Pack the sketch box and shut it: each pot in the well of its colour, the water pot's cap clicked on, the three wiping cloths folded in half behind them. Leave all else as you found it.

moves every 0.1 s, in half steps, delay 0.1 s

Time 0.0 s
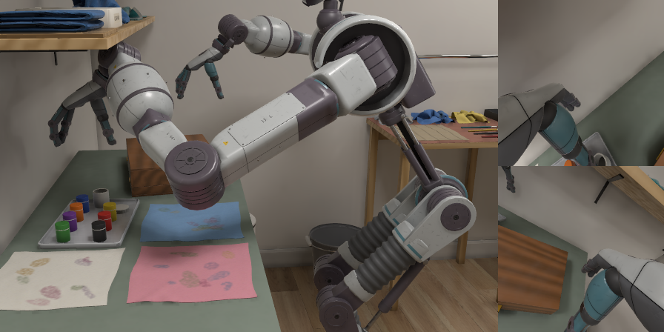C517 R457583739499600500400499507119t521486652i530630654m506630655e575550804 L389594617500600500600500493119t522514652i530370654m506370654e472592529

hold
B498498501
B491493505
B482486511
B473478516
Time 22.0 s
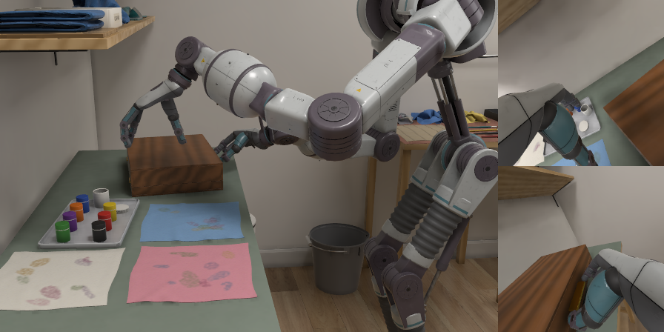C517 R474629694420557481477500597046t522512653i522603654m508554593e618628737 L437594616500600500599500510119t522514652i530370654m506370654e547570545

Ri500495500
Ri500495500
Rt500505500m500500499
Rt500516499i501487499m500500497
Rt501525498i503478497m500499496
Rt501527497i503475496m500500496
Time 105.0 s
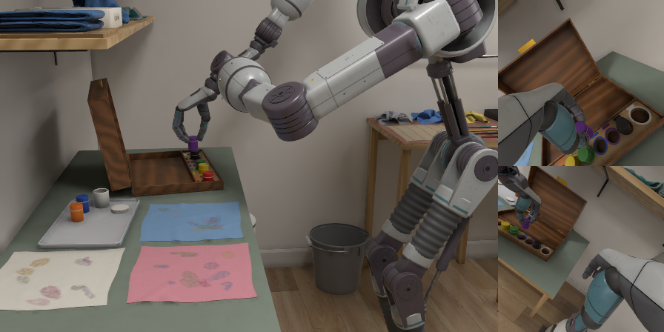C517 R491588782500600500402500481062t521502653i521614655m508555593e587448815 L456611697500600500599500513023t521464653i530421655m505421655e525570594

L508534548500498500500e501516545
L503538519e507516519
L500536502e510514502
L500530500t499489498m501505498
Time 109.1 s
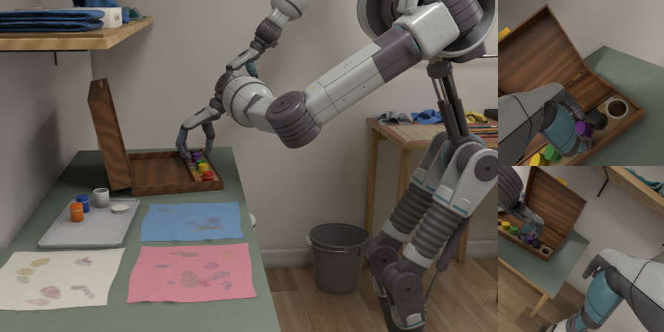C517 R491588782500600500402500480062t521502653i521614655m508555593e587449815 L456628704500600500599500514045t521475654i530409655m506410655e529578601

hold
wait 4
L500494500
L500488500
L500474500
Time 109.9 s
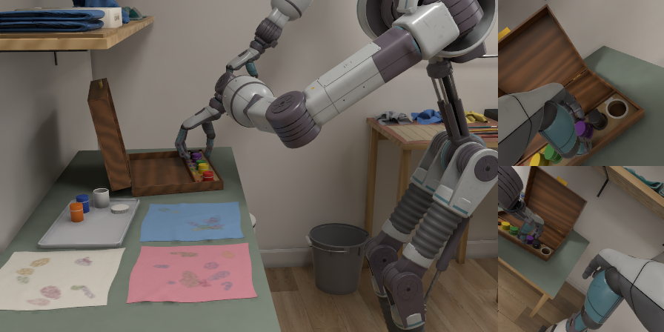C517 R491588782500600500402500480062t521502653i521614655m508555593e587449815 L456627704500600500599500514047t521476654i530408655m506409655e529577601

L500462500
L499448496
L497446483e487476480
L490454448e492478448
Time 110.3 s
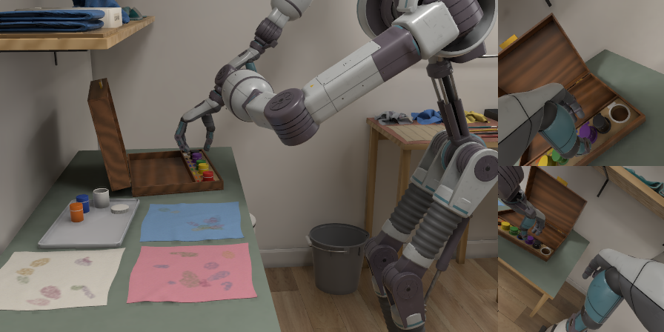C517 R491588782500600500402500480062t521502653i521614655m508555593e587449815 L456619703499600500599501514047t521476654i530408655m506409655e527574599

L482470410500502500500e503484419
L480488387m500499500e514492401
L479494383500504498500e521492400
L479498383e525490401
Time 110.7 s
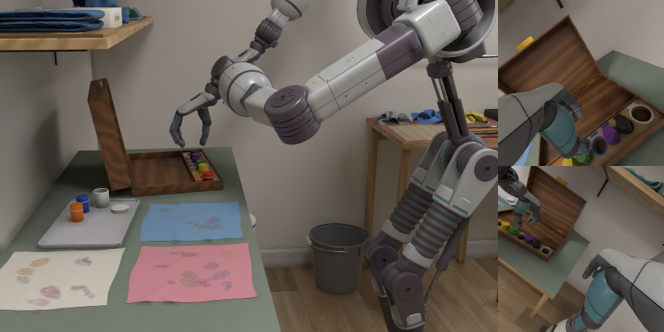C517 R491588782500600500402500480062t521502653i521614655m508555593e587449815 L453613686499600500599501513047t521476654i530408655m506408655e529572581

L479498383e528488403
L480498385500502500500t501501500i500499500e532488406
L481498383e533486410
L479498383500502500500e534482414
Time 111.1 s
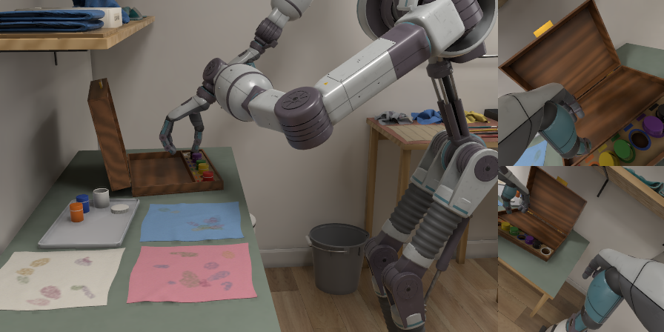C517 R491588782500600500402500480062t521502653i521614655m508555593e587449815 L449613662499600500599501511048t521476654i530408655m506408655e535569562

L477500383500502498500m500499500e536480419
L472498386e534480427
L466500389500502500500e533480435
L457500392500504500500e528478444
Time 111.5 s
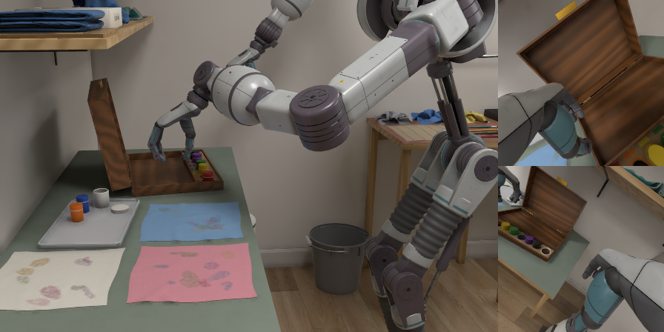C517 R491588782500600500402500480062t521502653i521614655m508555593e587449815 L444613638500600500600500510049t522477654i530407655m506407655e542565547

L447498394e522476455
L437500400500502500500e511476467
L428500407500504500500
L421502414
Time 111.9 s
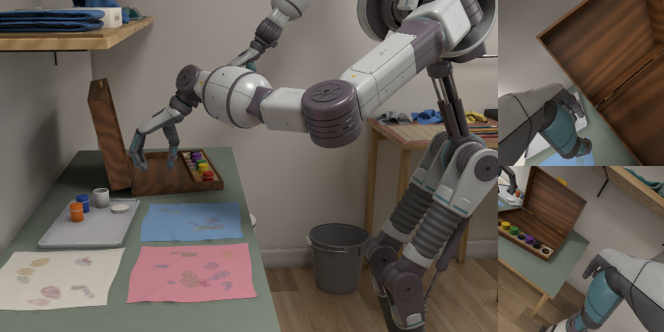C517 R491588782500600500402500480062t521502653i521614655m508555593e587449815 L433613617500600500600500507049t522477654i530407655m506407655e544560540

L416500419502504502500
L411502426
L406500432500502502500e465476529
L401500435500502500500e457472540
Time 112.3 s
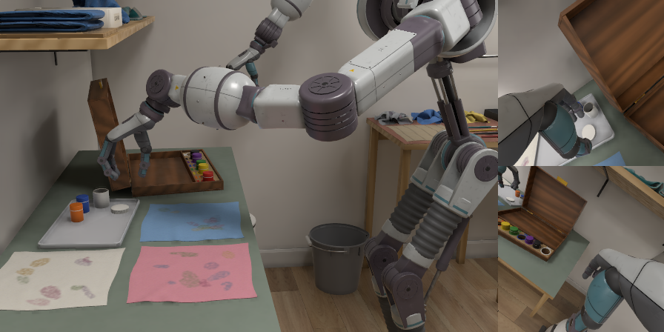C517 R491588782500600500402500480062t521502653i521614655m508555593e587449815 L415613601500600501600499504049t522477654i530407655m506407655e540556543

L401502435500504502500e454474547
L407512438
L416518444498502502500
L443530462498502502500
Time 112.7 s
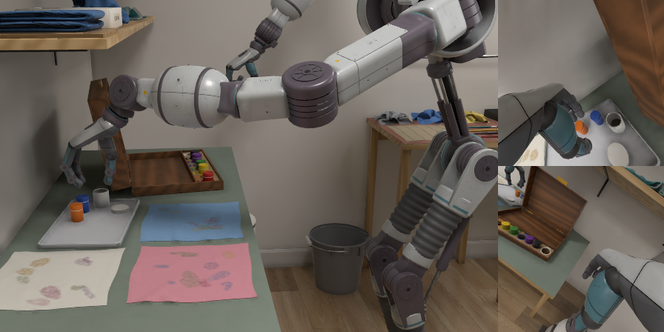C517 R490588782500600500402500481062t521502653i521614655m508555593e587449815 L396615588501600501600499502049t522477654i530407655m506407655e530551555

L472540483
L492546497
L500544502
L500538502
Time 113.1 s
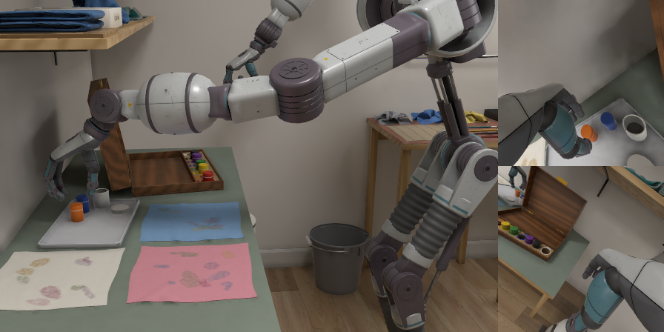C517 R491588782500600500402500480062t521502653i521614655m508555593e587449815 L390622584501600501600499501049t522477654i530407655m506407655e527553561

L500532500
L500520500
L500514502
hold
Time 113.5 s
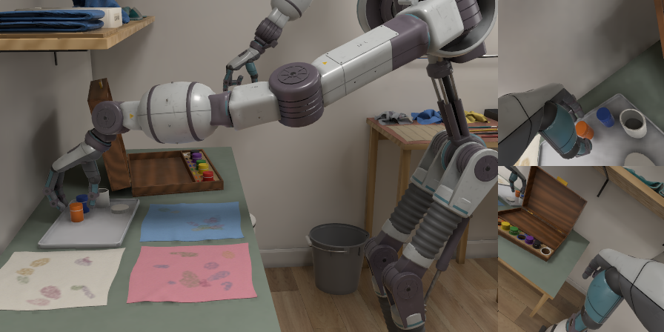C517 R490588782500600500402500480062t521502653i521614655m508555593e587449815 L390628584500600500600500501049t522477654i530407655m506407655e527555563

hold
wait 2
Lt500497500i500503500m500502500
Lt500494500i500506500m500506500
Li500506500
